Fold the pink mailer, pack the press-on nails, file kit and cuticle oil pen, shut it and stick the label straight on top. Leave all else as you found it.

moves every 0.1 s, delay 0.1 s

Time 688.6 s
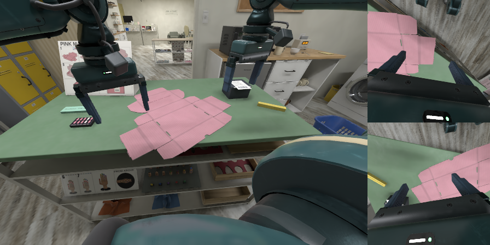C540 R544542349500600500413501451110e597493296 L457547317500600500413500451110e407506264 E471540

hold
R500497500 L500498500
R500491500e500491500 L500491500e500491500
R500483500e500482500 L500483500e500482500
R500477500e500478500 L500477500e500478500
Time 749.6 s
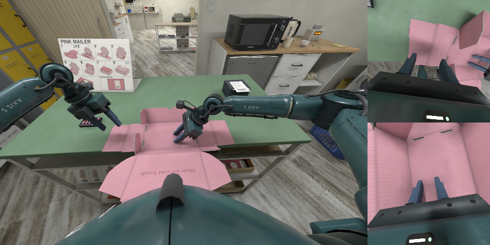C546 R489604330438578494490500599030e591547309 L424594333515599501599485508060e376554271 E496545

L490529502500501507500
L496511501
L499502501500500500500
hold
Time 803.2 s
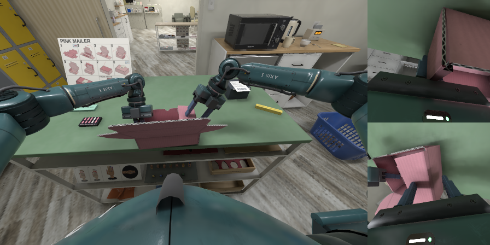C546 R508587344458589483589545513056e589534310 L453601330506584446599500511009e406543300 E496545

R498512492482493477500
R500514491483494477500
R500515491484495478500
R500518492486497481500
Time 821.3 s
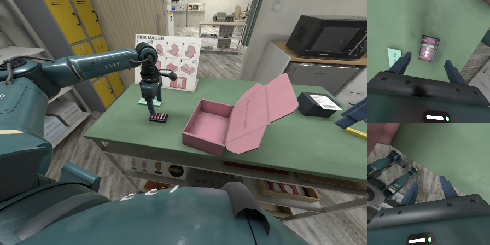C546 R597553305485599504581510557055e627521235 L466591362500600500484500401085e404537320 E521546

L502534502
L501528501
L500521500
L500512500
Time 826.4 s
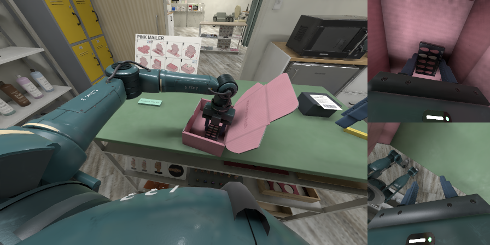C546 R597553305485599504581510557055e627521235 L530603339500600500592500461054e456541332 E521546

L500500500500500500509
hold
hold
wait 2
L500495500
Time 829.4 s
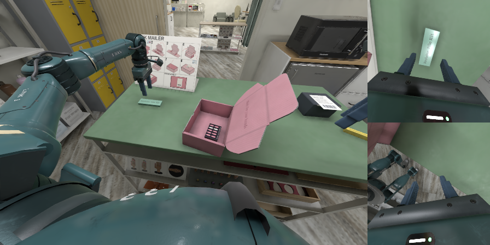C546 R597553305485599504582510557055e627521235 L449588393500600500484500401063e415536326 E521546

L501500500500500500500
hold
hold
L511511498500500500512
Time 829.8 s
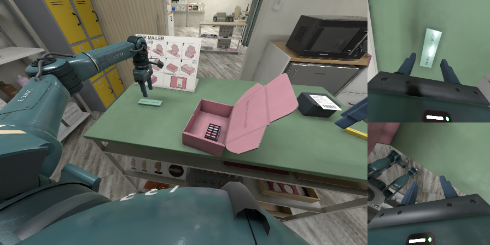C546 R597553305485599504581510557055e627521235 L449588393500600500484500401063e415536326 E521546

L522523496
L526528495e510507504
L523526496
L514523497
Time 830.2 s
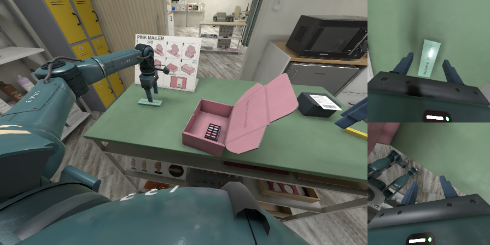C546 R597553305485599504581510557055e627521235 L458597392500600500484500401075e419539328 E521546

L505521499
L500512500
hold
hold
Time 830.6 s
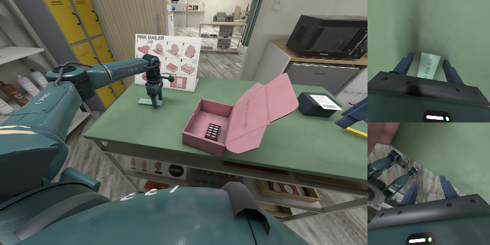C546 R597553305485599504581510557055e627521235 L460604391500600500484500401075e420542328 E521546

hold
hold
L500500500500500500460
L500500500500500500460
L500500500500500500460
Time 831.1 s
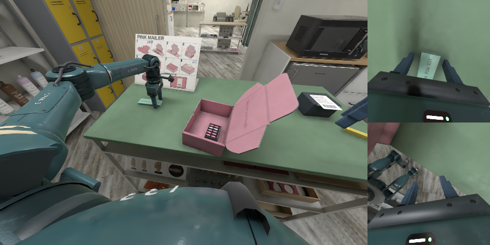C546 R597553305485599504581510557055e627521235 L460604391500600500484500401060e420542328 E521546

L500500500500500500460
L500500500500500500460
L500500500500500500460
L500500500500500500490
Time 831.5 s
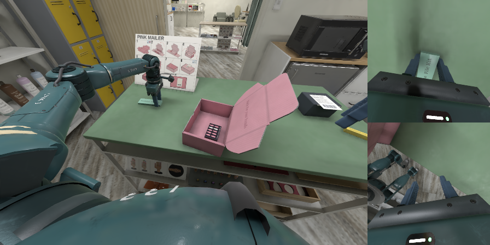C546 R597553305485599504581510557055e627521235 L460604391500600500484500401043e420542328 E521546

L500500500500500500490
L500500500500500500490
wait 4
L507477496500495500500
L516455492500490500500
L528452485500483500500
L539460479500476500500
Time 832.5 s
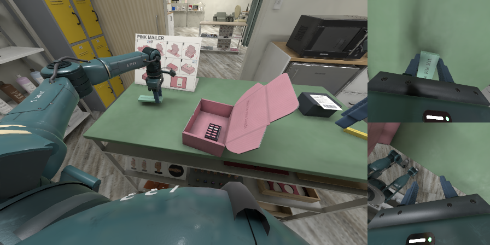C546 R597553305485599504581510557055e627521235 L465592389500600500495500400043e421536329 E521546

L543469477500472500500
L544476476500470500500
L544485476499469500500
L544491477499467500500
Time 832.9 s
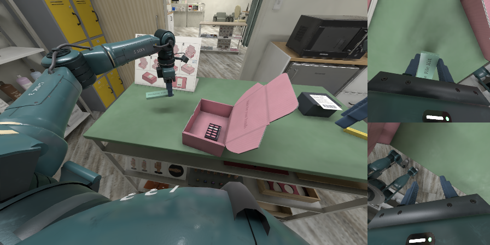C546 R597553305485599504581510557055e627521235 L487578378500600500543500410043e429531331 E521546

L543495477500466500500
L543495477500466500500
L543495477500467500500
L544497477500469500500
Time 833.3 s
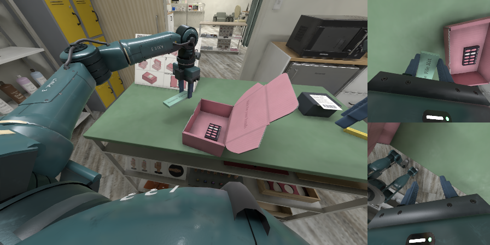C546 R597553305485599504581510557055e627521235 L504576369500600500578500437043e441529332 E521546

L546508476500478500500
L543517477500489499500e532503500
L527515486500496499500
L509505495
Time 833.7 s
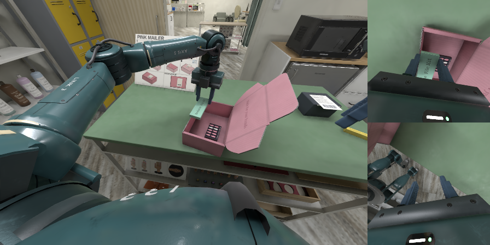C546 R597553305485599504581510557055e627521235 L522580359500600500592500460043e453530332 E521546

hold
L499499501500500500500
hold
L500503500
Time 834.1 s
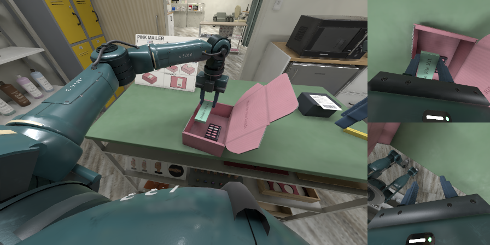C546 R597553305485599504581510557055e627521235 L523581359500600500592500461043e453530332 E521546

L499517500
L499532500
L500539500
L501538500
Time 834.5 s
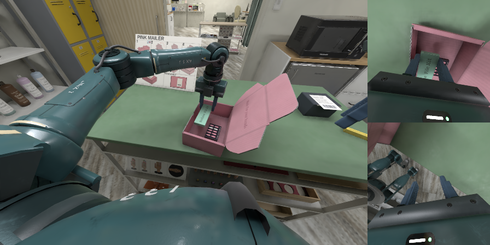C546 R597553305485599504581510557055e627521235 L523590359500600500592500461043e453536333 E521546

L501528500
L500516500
L499511500
L500511500
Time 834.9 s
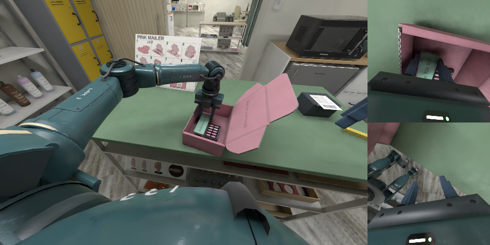C546 R597553305485599504582510557055e627521235 L523601359500600500592500461043e453541333 E521546

L500507500
hold
hold
R500500500500500500490 L500500500500500500510
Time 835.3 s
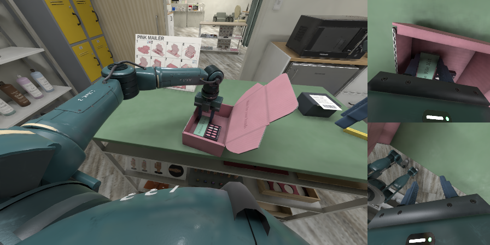C546 R597553305485599504581510557055e627521235 L523604359500600500592500461043e453541333 E521546

hold
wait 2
L500500500
hold
R488499494499498499500 L500495500
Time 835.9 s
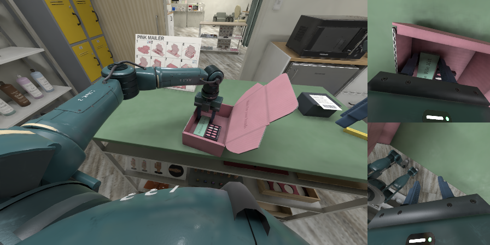C546 R597553305485599504581510557045e627521235 L523604359500600500592500461053e453541333 E521546

R466497484498494496500 L500485500
R450495477498490494500 L499474500
R445494474497490493500 L499466500
R447494474496490494500 L500462500
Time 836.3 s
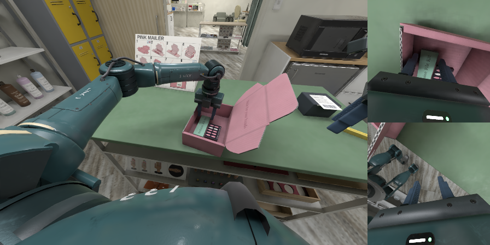C546 R582552298491600501576506565045e625517239 L523596359500600500592500461053e452537333 E521546

R447494474496490494500e485479522 L501461500
R446495477497490494500e479476528 L490465498500504499500
R446496483497490494500e473477535 L470473494500510497500
R445498495496489493500e464477543 L456479491500515495500
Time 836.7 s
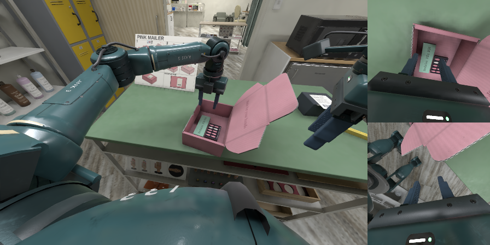C546 R555549287503600495564502577045e616508251 L517578358502600500589498454053e445530333 E521546

R445500509496488493500e452479549 L452482489499517495500
R448504520496488493500e447486549 L452484489499517495500
R452510526496489494500e445495545 L452486489499517495500
R455517530497490494500e445498537 L451488488499518495500
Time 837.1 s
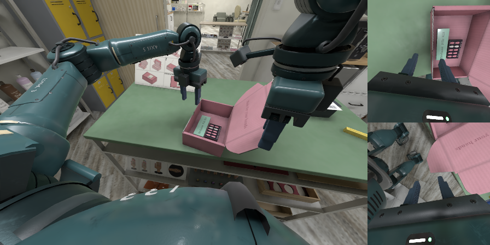C546 R535550292514599491551500586045e593502271 L499572353510600499576492436053e421530328 E521546

R458523534498491495500e445497528 L451490488499518495500
R466530535499493496500e452505524 L451489489499518494500
R478538533500495497500e466517521 L450490489499517494500
R487546531500497499500e477525519 L462492491499513496500
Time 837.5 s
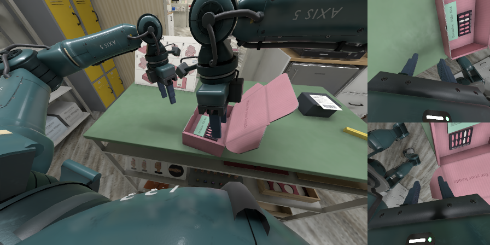C546 R518564307524597489540500592045e572504283 L475566347519598494552485416053e400532317 E521546

R493551530 L483496495500507499500
R498541523
R500521511
hold
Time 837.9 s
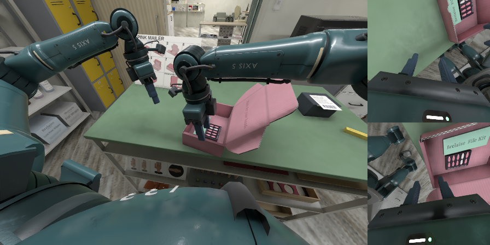C546 R515580316524596489539501592045e567514288 L470565346519598493547485413053e396532314 E521546

hold
hold
R501500501
hold
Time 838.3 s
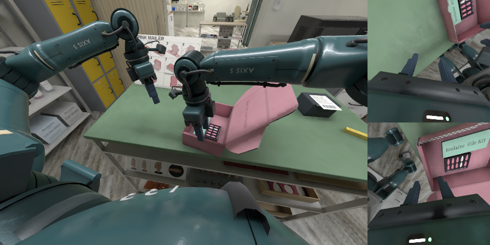C546 R515580316524597490539500592045e567514288 L470565346519598493547485413053e397532315 E521546

R501500501 L499500501
hold
hold
hold
R497513502500499500495
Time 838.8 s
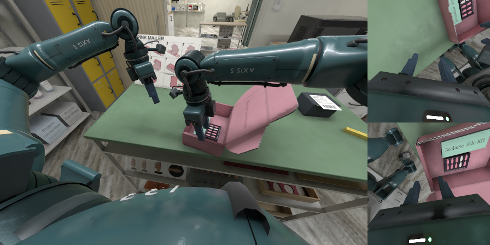C546 R515580317524597490539500592045e567514288 L470565346519598493547485413053e397532315 E521546

R495526503500498500500
R498529502
R503527499
R506526497
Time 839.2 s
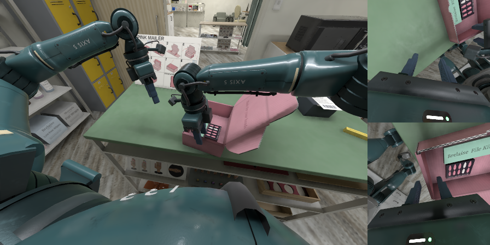C546 R515592317524597490538500593040e566520290 L470565346519598493547485413053e397532314 E521546

R507524497
R504515499
hold
R500500500
